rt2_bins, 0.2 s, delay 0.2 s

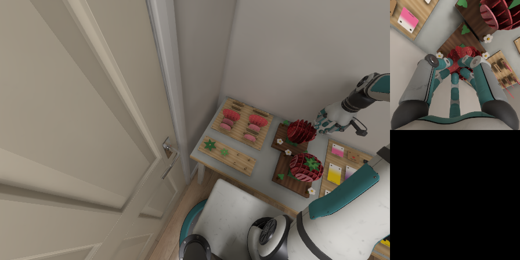R 610 -99 195, 1 0 -100, 16 99 0, 24, tips 0 -21 146, 20 -5 147, 12 16 146, -12 16 147, -20 -5 147. Base. Camera 1 218 831, 44 24 -87, 48 -88 0

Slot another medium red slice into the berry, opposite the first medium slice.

0 127 126 122 128 127 115 217 128 128 128 127 127 128 128 128 128 128 128 128 128 128 128 128 128 128
